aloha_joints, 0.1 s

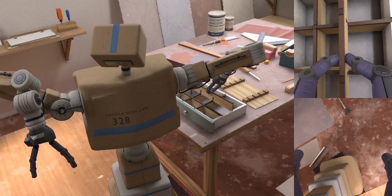R joints 16 123 30 143 -65 32 -84, 304 -354 303, 42 10 -90, -31 -92 -25, 126, tips 0 -74 146, 0 74 147. L joints -42 113 -112 112 37 21 3, -218 516 105, -41 -27 -87, -27 95 -17, 1, tips 0 9 145, 0 -9 146. Torso joints 422. Base. Camera 1094 -224 981, -83 22 -52, 31 95 -8
[-0.727, 1.968, -1.950, 1.952, 0.650, 0.364, 0.045, 0.01, 0.000, 0.009, 0.145, 0.000, -0.009, 0.146, 0.279, 2.141, 0.520, 2.498, -1.130, 0.551, -1.462, 1.00, 0.000, -0.074, 0.146, 0.000, 0.074, 0.147, 0.422, 0.000, 0.000, 0.000]

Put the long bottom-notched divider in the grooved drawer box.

[-0.726, 1.961, -1.932, 1.949, 0.634, 0.355, 0.050, 0.00, 0.000, -0.020, 0.125, 0.000, 0.033, 0.114, 0.279, 2.141, 0.520, 2.498, -1.130, 0.551, -1.462, 1.00, 0.000, -0.074, 0.146, 0.000, 0.074, 0.147, 0.422, 0.000, 0.000, 0.000]
